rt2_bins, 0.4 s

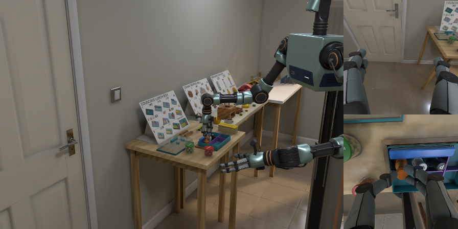R 504 -372 932, -2 -2 -100, -63 -78 3, 12, tips 0 -15 145, 12 13 147, -12 15 146. L 560 312 1082, 75 -58 -32, -62 -78 -4, 126, tips 0 75 145, 12 -74 147, -12 -74 147. Base. Camera 935 1459 1661, -11 -95 -30, -99 12 -1

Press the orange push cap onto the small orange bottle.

0 128 127 128 128 128 128 255 128 128 128 128 128 128 128 128 128 128 128 128 128 128 128 0 128 128 128 128 128 128 128 128 128 128 128 128
